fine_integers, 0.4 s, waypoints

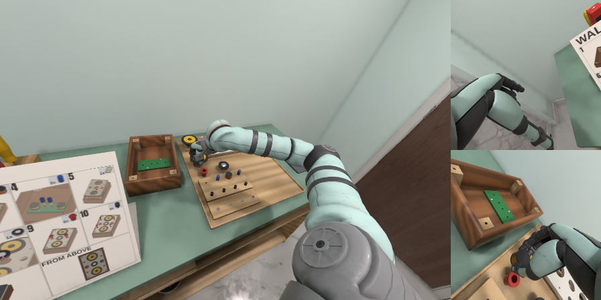R 538 -327 104, 0 0 -100, 100 -6 0, 20, tips 13 23 105, 18 56 105, 4 55 105. L 480 452 317, 13 3 -99, -97 -20 -14, 61, tips 13 11 103, 13 -89 104, 5 -37 63. Base. Head -43 29. Camera 183 -62 527, 51 -60 -62, -66 -73 16
53789,-32710,10361,-22829,-21539,-15,1961,1301,2348,10453,1804,5594,10518,357,5543,10505,48004,45192,31702,-23530,19119,-1326,6098,1291,1073,10317,1297,-8893,10387,501,-3677,6280,0,0,0,-7492,5006

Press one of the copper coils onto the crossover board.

65259,-26139,12093,-24106,-20146,7,481,1384,3243,10217,1775,4922,10328,376,5162,10386,48023,45220,31691,-23537,19127,-1337,6103,1271,1081,10343,1366,-8868,10405,554,-3619,6288,-1,-2,2,-7472,5006
